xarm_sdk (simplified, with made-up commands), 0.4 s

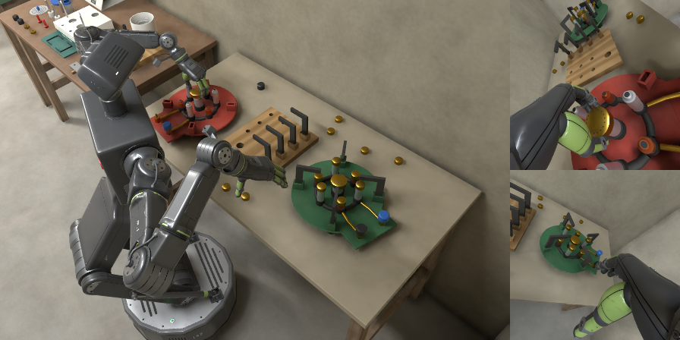R 297 -360 1154, 1 0 -100, 100 -1 1, 96, tips 15 -12 123, 21 106 124, 4 106 125, -13 107 122, -28 104 102. L 334 357 937, 2 0 -100, -55 84 -1, 45, tips 15 -17 124, 24 -77 125, 7 -77 125, -10 -43 56, -22 -42 51. Base. Camera 36 -1053 2082, 22 61 -76, 91 -41 -6
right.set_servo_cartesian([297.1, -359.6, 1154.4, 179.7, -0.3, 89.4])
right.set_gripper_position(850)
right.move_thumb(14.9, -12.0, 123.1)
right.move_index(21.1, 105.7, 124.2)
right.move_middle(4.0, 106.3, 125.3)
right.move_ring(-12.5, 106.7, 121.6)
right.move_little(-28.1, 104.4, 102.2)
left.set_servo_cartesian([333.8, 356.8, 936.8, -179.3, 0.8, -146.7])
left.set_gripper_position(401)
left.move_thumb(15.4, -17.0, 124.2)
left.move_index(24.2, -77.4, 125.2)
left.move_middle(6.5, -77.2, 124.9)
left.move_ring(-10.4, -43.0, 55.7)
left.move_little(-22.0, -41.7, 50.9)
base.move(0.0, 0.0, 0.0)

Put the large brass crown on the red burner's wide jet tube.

right.set_servo_cartesian([297.0, -359.6, 1154.4, 179.7, -0.3, 89.4])
left.set_servo_cartesian([333.9, 357.4, 927.1, -179.2, 1.3, -146.7])
left.set_gripper_position(267)
left.move_thumb(17.3, -42.1, 118.9)
left.move_index(22.8, -64.1, 123.0)
left.move_middle(6.3, -64.6, 121.8)
left.move_ring(-10.7, -43.3, 55.6)
left.move_little(-21.6, -41.6, 50.8)
base.move(0.1, -0.2, 0.0)
